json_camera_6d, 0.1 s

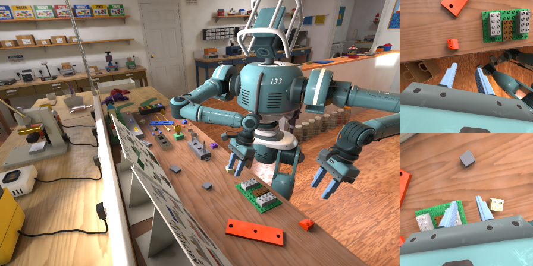R 139 150 832, -25 92 31, -39 -39 83, 43. L 392 183 665, -27 87 41, -12 -45 89, 43. Base. Camera 583, -6 -89 -45
{"right": {"position": [0.139, 0.150, 0.832], "rotation": [-0.887, -0.087, -0.453, -0.387, -0.392, 0.835], "gripper": 0.043}, "left": {"position": [0.392, 0.183, 0.665], "rotation": [-0.955, -0.188, -0.228, -0.123, -0.449, 0.885], "gripper": 0.043}, "base": [0.000, 0.000, 0.000]}

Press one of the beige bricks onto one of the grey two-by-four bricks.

{"right": {"position": [0.090, 0.129, 0.860], "rotation": [-0.907, -0.108, -0.406, -0.331, -0.412, 0.849], "gripper": 0.043}, "left": {"position": [0.392, 0.183, 0.665], "rotation": [-0.955, -0.187, -0.228, -0.123, -0.448, 0.886], "gripper": 0.043}, "base": [0.000, 0.000, 0.000]}
